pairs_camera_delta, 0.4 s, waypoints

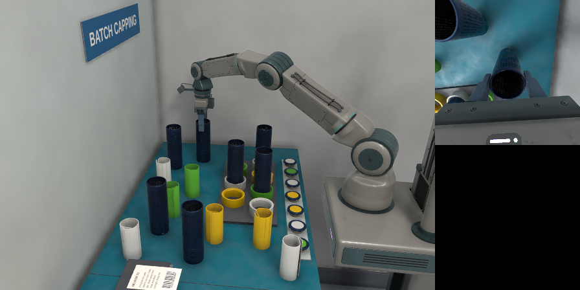R -58 -80 1559, 0 90 43, 14 -42 89, 59. Base. Camera 756, 0 -90 -43

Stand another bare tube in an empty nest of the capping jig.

position x=+16 y=-29 z=-28 rotation rx=+0.1 ry=+0.0 rz=+0.0 grip=-7 | base forward=+0 left=+0 turn_left=+0.0
